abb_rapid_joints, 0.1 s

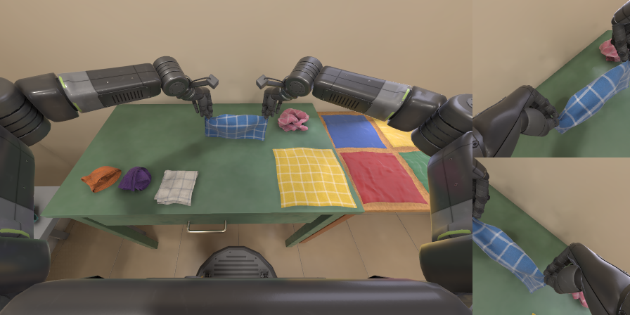R joints 91 36 -91 90 67 -58 53, 585 -114 1014, -3 13 -99, 99 17 -1, 0, tips 15 40 125, 21 51 126, 5 50 125, -13 47 122, -28 49 109. L joints 98 35 -101 90 71 -52 56, 584 105 1016, -3 -14 -99, -98 18 0, 0, tips 16 -40 125, 22 -52 126, 4 -50 125, -12 -47 122, -27 -49 109. Torso joints 333. Base. Head 0 52. Camera 76 0 1417, 60 0 -80, 0 -100 0
T_ROB_R: MoveAbsJ [90.9,36.5,-91.1,89.6,67.1,-58.3,52.6], vmax, fine, tool0;
T_ROB_R: g_MoveTo 0.0;
T_ROB_R: Set_thumb [14.8,40.5,124.7];
T_ROB_R: Set_index [21.5,50.6,125.7];
T_ROB_R: Set_middle [4.9,50.2,125.1];
T_ROB_R: Set_ring [-12.6,46.9,121.9];
T_ROB_R: Set_little [-27.9,48.8,109.4];
T_ROB_L: MoveAbsJ [98.0,35.1,-101.4,89.6,71.2,-52.5,55.9], vmax, fine, tool0;
T_ROB_L: g_MoveTo 0.0;
T_ROB_L: Set_thumb [16.3,-40.0,124.7];
T_ROB_L: Set_index [21.6,-51.7,125.8];
T_ROB_L: Set_middle [3.8,-50.1,125.1];
T_ROB_L: Set_ring [-12.2,-46.8,121.6];
T_ROB_L: Set_little [-27.2,-49.4,108.7];
Set_torso [333.0];
Set_base [0.0,0.0,0.0];
Set_head [0.0,51.9];

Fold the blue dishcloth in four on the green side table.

T_ROB_R: Set_thumb [19.0,71.8,109.3];
T_ROB_R: Set_index [19.2,32.9,117.6];
T_ROB_R: Set_middle [4.9,42.7,121.4];
T_ROB_R: Set_ring [-12.6,47.1,121.8];
T_ROB_R: Set_little [-27.8,48.8,109.4];
T_ROB_L: Set_thumb [18.6,-71.1,109.1];
T_ROB_L: Set_index [19.3,-34.1,117.8];
T_ROB_L: Set_middle [4.8,-41.9,121.3];
T_ROB_L: Set_ring [-12.0,-47.4,121.6];
Set_base [-0.4,0.0,0.0];
